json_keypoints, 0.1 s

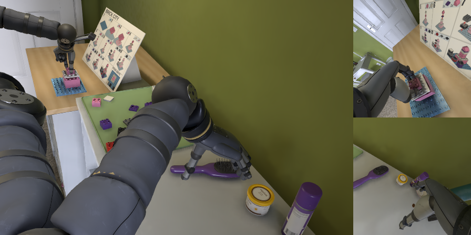R 370 -449 1051, 0 0 -100, 88 -48 0, 96, tips 15 -12 123, 21 106 124, 4 106 125, -13 107 122, -28 104 102. L 529 473 885, 0 1 -100, -28 -96 -1, 25, tips 14 -26 124, 23 -66 125, 5 -66 125, -10 -43 56, -22 -42 51. Base. Camera -37 -701 1492, 62 56 -56, 71 -70 9
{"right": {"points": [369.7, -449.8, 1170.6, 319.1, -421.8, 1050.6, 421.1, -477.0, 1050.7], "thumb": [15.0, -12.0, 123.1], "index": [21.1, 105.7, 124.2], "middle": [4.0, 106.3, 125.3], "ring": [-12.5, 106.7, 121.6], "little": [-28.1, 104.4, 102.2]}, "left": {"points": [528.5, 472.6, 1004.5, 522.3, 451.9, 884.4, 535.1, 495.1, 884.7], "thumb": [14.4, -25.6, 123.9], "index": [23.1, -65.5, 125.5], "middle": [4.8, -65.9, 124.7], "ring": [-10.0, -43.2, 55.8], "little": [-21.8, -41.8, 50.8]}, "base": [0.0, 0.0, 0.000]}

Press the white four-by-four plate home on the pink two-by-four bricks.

{"right": {"points": [369.7, -450.1, 1170.5, 319.1, -422.1, 1050.4, 421.1, -477.3, 1050.6]}, "left": {"points": [528.5, 472.2, 998.4, 524.4, 459.1, 878.2, 533.3, 488.0, 878.6], "thumb": [19.6, -65.7, 105.7], "index": [20.6, -43.6, 117.3], "middle": [5.2, -47.1, 116.0], "ring": [-10.1, -43.4, 55.7], "little": [-21.4, -41.8, 50.8]}}
